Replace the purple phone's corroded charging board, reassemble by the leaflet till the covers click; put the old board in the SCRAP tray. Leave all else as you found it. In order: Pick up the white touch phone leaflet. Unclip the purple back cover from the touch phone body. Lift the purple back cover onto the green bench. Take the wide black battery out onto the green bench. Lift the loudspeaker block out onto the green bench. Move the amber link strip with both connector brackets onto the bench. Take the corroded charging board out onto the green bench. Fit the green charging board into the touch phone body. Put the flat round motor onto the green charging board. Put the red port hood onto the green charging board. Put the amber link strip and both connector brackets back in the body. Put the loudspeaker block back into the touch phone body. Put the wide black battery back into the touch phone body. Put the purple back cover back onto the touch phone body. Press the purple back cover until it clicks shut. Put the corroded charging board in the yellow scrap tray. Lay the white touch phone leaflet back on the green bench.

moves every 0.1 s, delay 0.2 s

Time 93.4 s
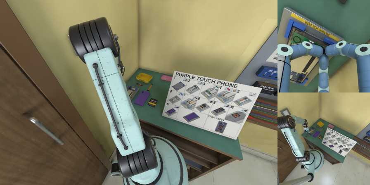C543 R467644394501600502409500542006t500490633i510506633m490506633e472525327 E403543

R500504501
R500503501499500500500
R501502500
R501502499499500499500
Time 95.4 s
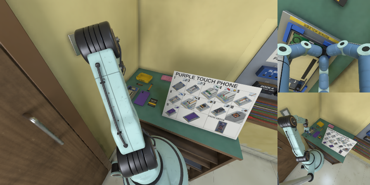C543 R467646393500600493410503544013t500486632i513508633m488507632e472528331 E403543

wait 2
R500499500
R500495500
R500490500
R500486500i500499500
R500485500
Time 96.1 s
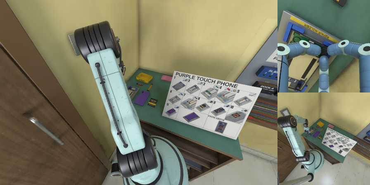C543 R467645393500600493410503544013t500486632i513508633m488508632e472527330 E403543

R500490500
hold
hold
R500500500
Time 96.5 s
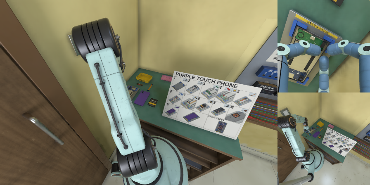C543 R467640393500600493410503544013t500486632i513507633m488508632e473526328 E403543

R501500501
R505500505500499500500
R510500510500497500500
R515501516501495500500
R520501521502494500500
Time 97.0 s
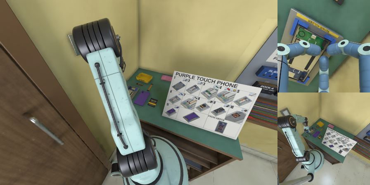C543 R469640395500600493410503542013t500486632i513507633m488508632e474527330 E403543

R526501526502494500500
R531501531501494501500
R534502535501494501500
R535502536502494500500
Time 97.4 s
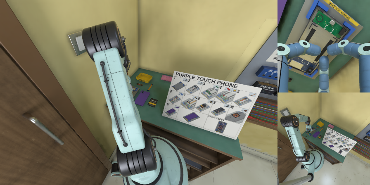C543 R480640407500600495406502533013t500486632i513507633m488508632e479530337 E403543

R535502536502494500500
R535502535502494500500
R533502533502494500500
R529501530502493499500
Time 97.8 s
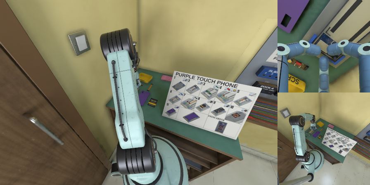C543 R495641422499600496403500525013t500486632i513507633m488508632e487538348 E403543

R524502524502493499500
R518503518502494500500
R511504511502496500500
R505505506502498500500
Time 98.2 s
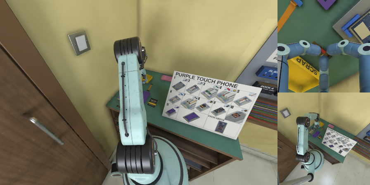C543 R505642432500600498401500516013t500486632i513507633m488508632e494545355 E403543

R502504502501499500500
hold
hold
hold
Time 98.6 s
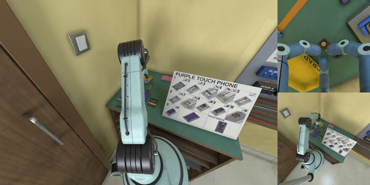C543 R508644435500600500401500513013t500486632i513507633m488508632e495546357 E403543

R500507500
R500514501
R500516501
R500513500
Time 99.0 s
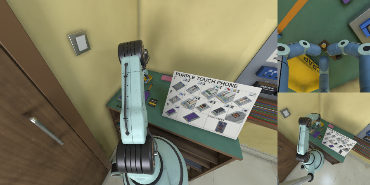C543 R508647435500600500401500513013t500486632i513507633m488508632e495547357 E403543

hold
R500502500
hold
hold
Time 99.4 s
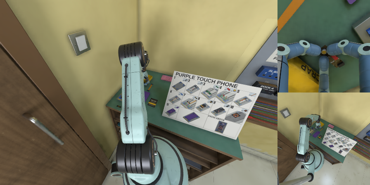C543 R508650435500600500401500513013t500486632i513507633m488508632e495549358 E403543

Rt500505500i495498500m503497500
hold
Rt500504500i495498500m504498500
Rt500504501i495497500m504498501
Rt500504501i496497500m504498501
Rt500501499i498499498m502499498
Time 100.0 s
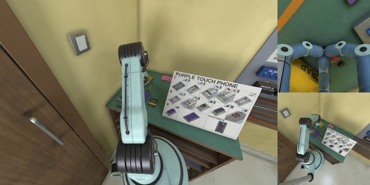C543 R508650435500600500401500513004t500491632i509505633m491505632e495549358 E403543

Rt500503496i495497495m505497495
hold
R500500500t500503497
R500497500
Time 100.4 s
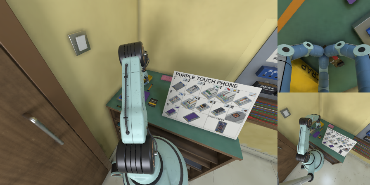C543 R508650435500600500401500513003t500491633i508505633m491505633e495549358 E403543

R500494500m505498496
R500492500
R500493500
R500496500
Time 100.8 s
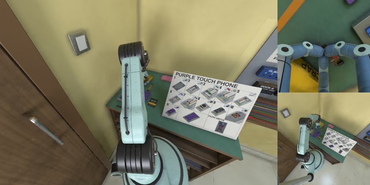C543 R508648435500600500401500513003t500490633i508505633m491505633e495548358 E403543

hold
hold
hold
R499494499
R497488496501500499500
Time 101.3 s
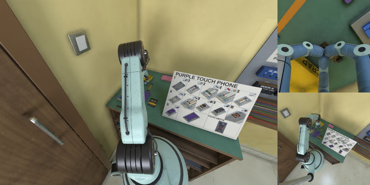C543 R508647435500600500401500513003t500491633i508505633m491505633e495547357 E403543

R492487487502500499500
R486490478
R481494470501500499500
R477498464502500499500
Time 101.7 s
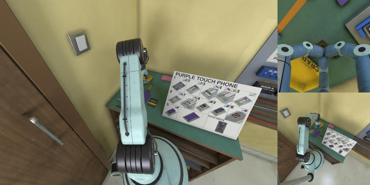C543 R505642431501600502401500513003t500491633i508505633m491505633e492541352 E403543

R475499459502500499500
R473499457501500499500
R473500457501500499500
R473500458501500499500
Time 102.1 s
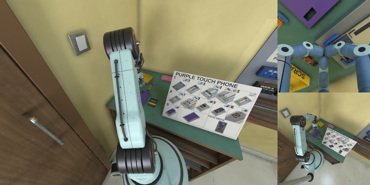C543 R495641415502600505401502513003t500491633i508505633m491505633e484530338 E403543

R476500462501500500500
R479501466501500500500
R482502471501500499500
R485502477501500499500
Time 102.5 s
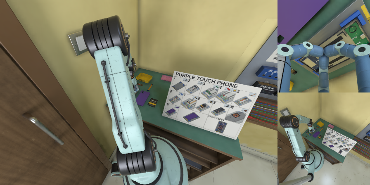C543 R484642398503600508401502513003t500491633i508505633m491505633e478523325 E403543

R491505486
R496507494
hold
hold
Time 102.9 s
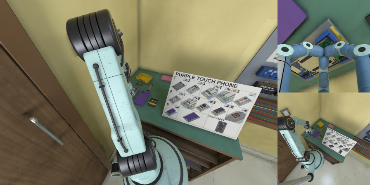C543 R479643389505599509401503513003t500491633i508505633m491505633e476521321 E403543

R500500500
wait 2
R500503500501500500500
R500505500
R500505500
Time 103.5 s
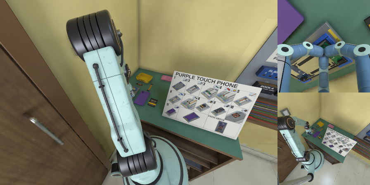C543 R479644389504599509401503513003t500491633i508505633m491505633e475521321 E403543

R500503499
R499502499498500501500
R499501499496500502500
R500501500494500503500
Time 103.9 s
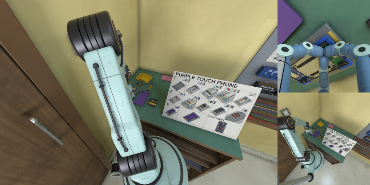C543 R479646389504600509401503513003t500491633i508505633m491505633e475522322 E403543

R501501501493500503500
R501501500495500502500
hold
hold
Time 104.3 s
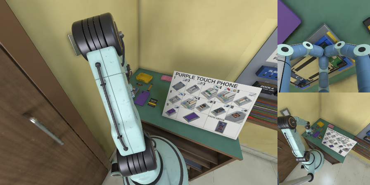C543 R479646389500600501401500513003t500491632i508505633m491505633e476523326 E403543

Rt500502498i496499497m503498497
Rt500501499i499500499m501499499
Rt500499500i501500500m499501500
Rt500496500i503502500m497502500
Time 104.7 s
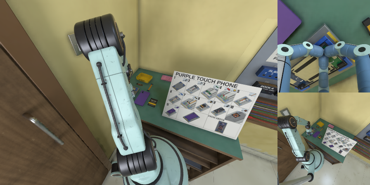C543 R479646388500600500401500513004t500490632i508505633m491505632e476524326 E403543

Rt500495500i504502500m496502500
Ri504502500m497502500
Rm499501500
hold
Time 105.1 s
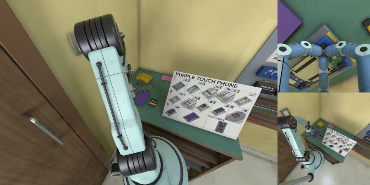C543 R479646388500600500401500513011t500486632i511506633m488507632e476524326 E403543

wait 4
R500499500
R500495500
R500490500
R500486500
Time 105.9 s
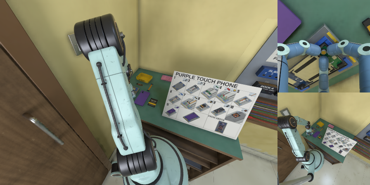C543 R479646388500600500401500513013t500486632i513507633m487507632e476523325 E403543

R500484500
R500489500
hold
hold
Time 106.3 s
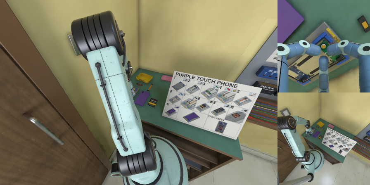C543 R479640388500600500401500513013t500486632i513507633m487507632e477521322 E403543

hold
R503501505500505500500
R505501511500512500500
R507501515500519500500
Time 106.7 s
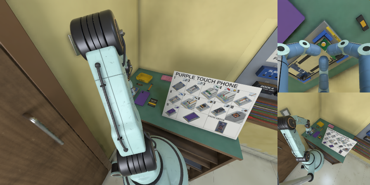C543 R480640390500600500402500518013t500486632i513507633m487507632e477522323 E403543

R508500517500525500500
R510500520500528500500
R512501524500529500500
R514502528500528500500
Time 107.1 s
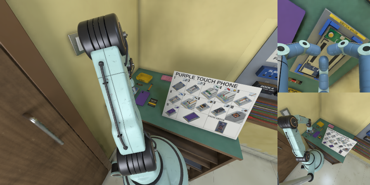C543 R483640398500600500415500553013t500486632i513507633m487507632e479524328 E403543

R515502531501528500500
R516501532501528500500
R516501532501528500500
R516501533500528500500
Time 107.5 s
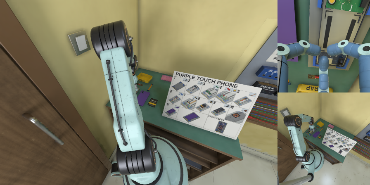C543 R490641411500600500445500584013t500485632i513507633m487507632e483530338 E403543

R516501533500529500500
R516502531501528500500
R514502528501528500500
R512501525501528500500
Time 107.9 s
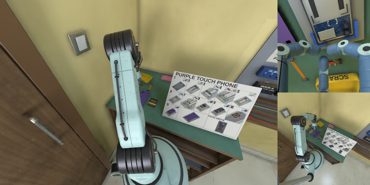C543 R496641424500600500480500598013t500485632i513507633m487507632e487538348 E403543

R511501523501528500500
R510502519500528500500
R508502515500527500500
R505504510501520500500
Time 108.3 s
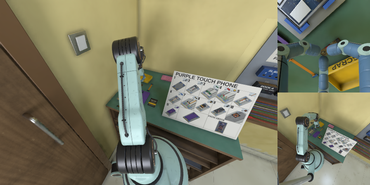C543 R501642435500600499527501596013t500485632i513507633m487507632e491545355 E403543

R502505505501512500500
R501504502500506500500
hold
hold
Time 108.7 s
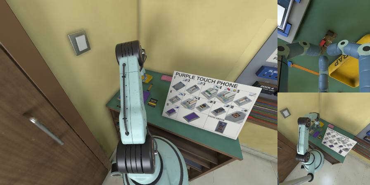C543 R502643437500600500543500590013t500485632i513507633m487507632e492547357 E403543

hold
R499507499
R499514500
R500516500
R500513500
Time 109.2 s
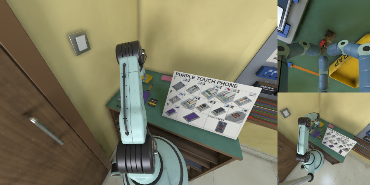C543 R502645437500600500542500591013t500485632i513507633m487507632e492548358 E403543

R500508500
hold
hold
hold
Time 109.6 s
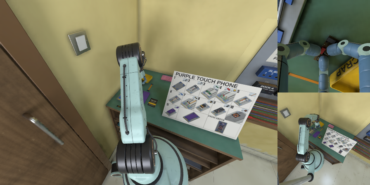C543 R502650437500600500542500591013t500485632i513507633m487507632e492550359 E403543

Rt500505500i496498500m504498500
hold
Ri495498500m504498500
Rt500504501i495497500m504497500
Rt500501499i498499498m502499498
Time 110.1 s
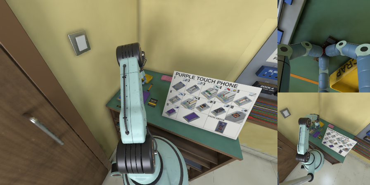C543 R502650437500600500542500591007t500489633i510506634m490506633e492550359 E403543

hold
R500499500
R500495500
R500493500
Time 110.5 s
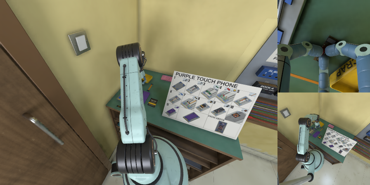C543 R502649437500600500542500591007t500489632i510506633m490506633e492550359 E403543

R500493500
R500494500
hold
hold
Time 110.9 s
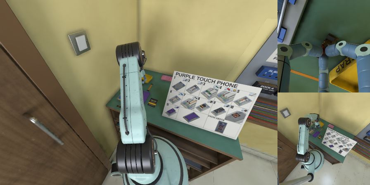C543 R502647437500600500542500591007t500489632i510506633m490506633e492549358 E403543

hold
R499494498
R497488495
R492488487
